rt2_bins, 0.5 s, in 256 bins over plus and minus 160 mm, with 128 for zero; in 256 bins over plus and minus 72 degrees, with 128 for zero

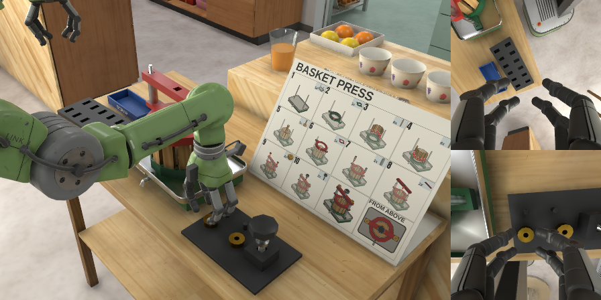R 437 -146 56, -1 0 -100, -1 -100 0, 32, tips 18 -24 147, 18 24 147, -18 24 146, -18 -24 147. L 396 387 289, 0 0 -100, -92 39 0, 53, tips 18 34 147, 18 -34 147, -18 -18 147, -18 19 147. Base. Camera -22 -709 728, 54 61 -58, 75 -66 1

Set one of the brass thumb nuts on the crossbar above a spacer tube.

0 128 128 123 128 128 128 190 128 128 128 128 128 128 128 128 128 128 128 128 128 128 128 128 128 128 148 128 128 128 128 128 128 128 128 128 128 128 128 128 128 128
